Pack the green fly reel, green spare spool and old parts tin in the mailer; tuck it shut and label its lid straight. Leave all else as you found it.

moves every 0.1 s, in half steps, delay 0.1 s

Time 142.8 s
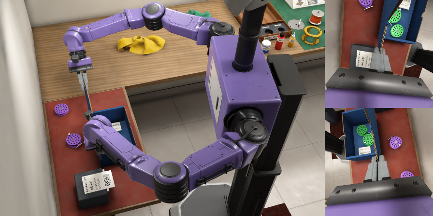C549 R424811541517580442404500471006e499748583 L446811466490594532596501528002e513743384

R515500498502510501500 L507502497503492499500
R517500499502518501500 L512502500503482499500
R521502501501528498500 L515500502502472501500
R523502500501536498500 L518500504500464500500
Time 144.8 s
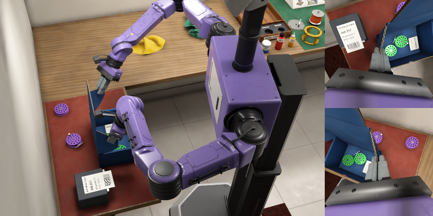C549 R439811538453578459432497574006e527745611 L457811477463593504516502599002e508748392

R528510482493542512500 L515510521500460514500
R527512484490540515500 L515512521501462517500
R527514484488538519500 L516514520500462519500
R527518486486534522500 L519516519498466522500
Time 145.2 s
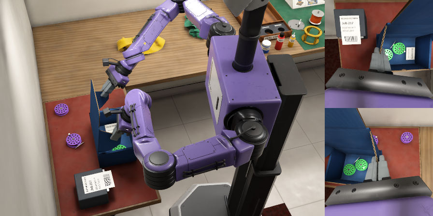C549 R443813535438572470454497589006e528747612 L459813481454589493490502599002e505747399

R529522492486528526500 L523522517496474528500
R530528497485518531500 L525526513494482532500
R529532502488510535500 L527532510491490537500
R528536504487504539500 L527534505488496538500
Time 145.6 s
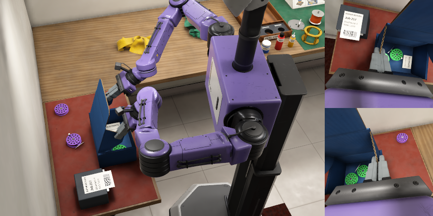C549 R447816534422558477472500596006e529753612 L462816484441579483472500596002e502747409

R527540505489500540500 L528538504486500538500
R526540504489498540500 L525538501486502538500
R524540503490498539500 L522538502486500538500
R520536503492498535500e504522500 L517532499488500535500e503536589
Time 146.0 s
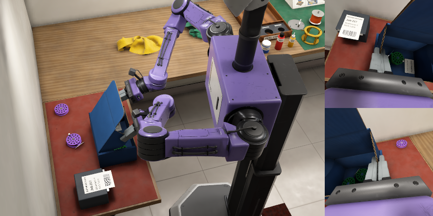C549 R451822535410535475473500596006e532760613 L466822486424561477472500596002e500746422

R515528502495498527500e503526495 L514526500491498525500
R512520500498498515500 L508516498496500514500
R508512498500500507500 L507510497
hold
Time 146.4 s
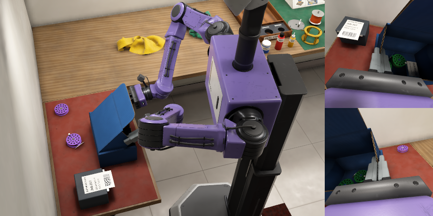C549 R454827536405517472472500596006e531766611 L468827487414545475472500596002e500750434

L502500497500498500500
hold
hold
L503500495500498500514
hold
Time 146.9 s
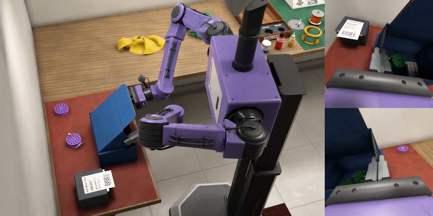C549 R454827536405516473472500596006e531767611 L468827487414544475472500596002e500750434

hold
hold
L511498502
L523492505
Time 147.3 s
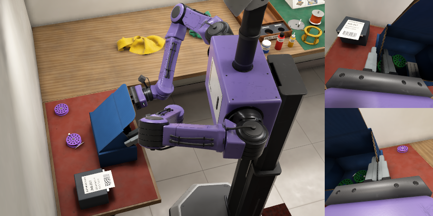C549 R454827536405516473472500596006e531767611 L468827486414544474471500596016e500750434

L539480506502498501540
L554466501504494500540
L554456485511486502538
L542452463517478503500
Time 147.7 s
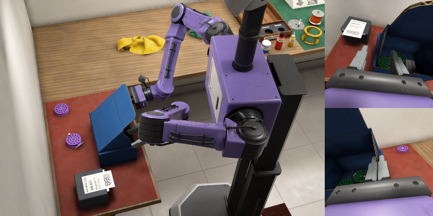C549 R454827536405516473472500596006e531767611 L475823487415545473469498595068e501747436

L526454443522470507500
L516454432525466506500
L512456428526464507500
L511454429526464507500
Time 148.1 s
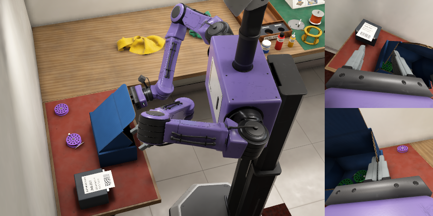C549 R454827536405516473472500596006e531767611 L480814478419547465453485587068e500741431

L504456441529466506500
L496456462529468506500
L483456485532470506500
L476456508533472507500
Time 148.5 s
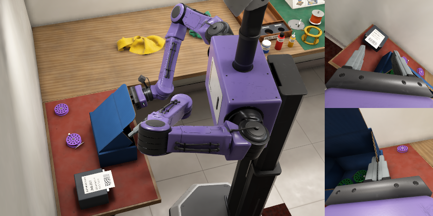C549 R454827536405516473472500596006e531767611 L480806469426552458437468571068e501737419

L468456525535474505500
L465458533536476506500
L464458532536476506500
L464458532536476506500
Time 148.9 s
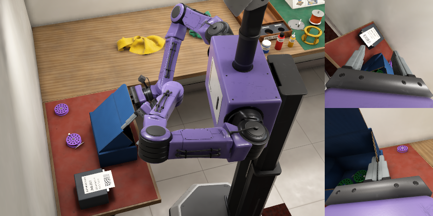C549 R454827536405516473472500596006e531767611 L474798473431559458428453551068e501738414

L465456533536476506500
L464456534537476504500
L466460535537476504500
R502502497 L468468539537478502500
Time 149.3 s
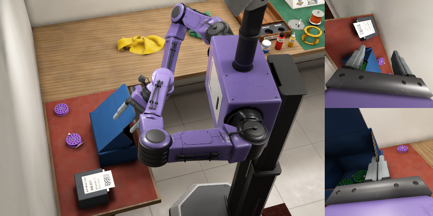C549 R454827536405516473472500596006e531767611 L467790480436567462423442527068e501741413

L474480545535480496500
L482492552537480490500
L484500559537482486500
L485504561537482483500
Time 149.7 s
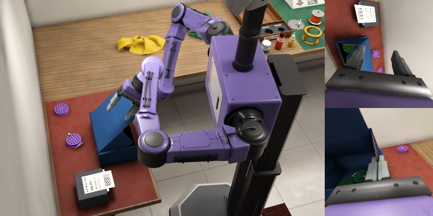C549 R454827536405516473472500596006e531767611 L462786489443577470419441503068e500746416

L486506560537484483500
L487506558535484482500
L490506550530486486500
L493504538522490490500
